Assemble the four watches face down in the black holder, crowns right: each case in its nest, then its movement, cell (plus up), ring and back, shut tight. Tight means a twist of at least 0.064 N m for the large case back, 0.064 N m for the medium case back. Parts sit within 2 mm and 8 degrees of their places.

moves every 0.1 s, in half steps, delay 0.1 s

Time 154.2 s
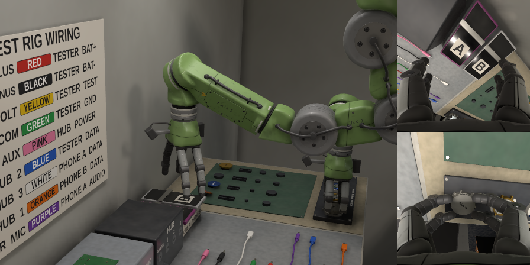C517 R587649576500600500539500592030t519475630i518522630m482521630r482476631e658597605 L490622554499600500465499594126t518574647i518426647m482426647r482574647e560584533

R498504501500608500500
R498502501500608500500
R499502503500608500500
R499502503500608500500
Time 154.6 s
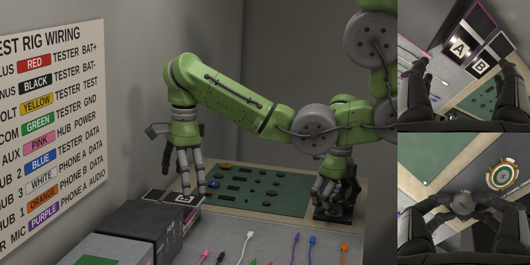C517 R587649576500600500589500547030t519476630i518522630m482522631r482477631e657600605 L490622553499600500465499594126t518574647i518426647m482426647r482574647e560584533

R499502503500608500500
R499502503500608500500
R499502503499608498500
R499504503499608498500
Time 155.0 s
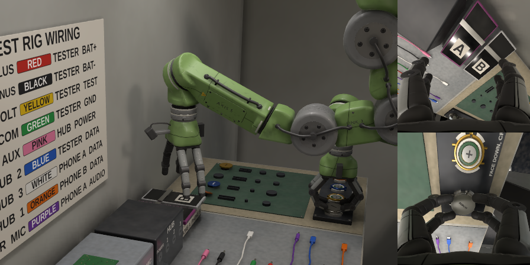C517 R587649576500600500592500461030t519476630i518522630m482521630r482477631e656604605 L490622553499600500465499594126t518574647i518426647m482426647r482574647e560584533

R499504503500610500500
R499502503500608500500
R500502504500608500500
R500502504500608500500
